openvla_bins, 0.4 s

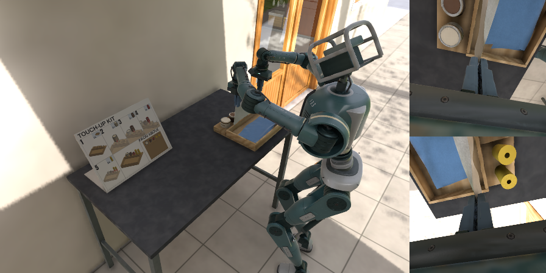R 321 -277 1707, 1 79 61, -75 -40 53, 2. L 175 -174 1576, 1 80 60, 74 40 -54, 3. Base. Camera 1014, -1 -80 -60

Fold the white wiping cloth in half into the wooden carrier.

128 128 128 128 128 128 6 128 128 128 128 128 128 9 128 128 128
